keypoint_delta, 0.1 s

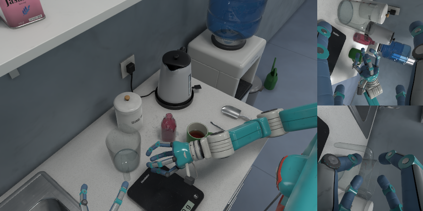R -18 716 434, -94 34 -6, -29 -70 66, 36, tips 0 -25 123, 25 0 123, 0 25 123, -25 0 123. L -121 649 274, 10 36 93, -81 -51 28, 126, tips 0 73 123, 72 0 123, 0 -72 123, -73 0 123. Camera 877, 0 73 68, 100 0 0

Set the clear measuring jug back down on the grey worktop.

R514476499502504498500497504i500500500m500500500r500500500 L500500500t500500500i500500500m500499500r500500500
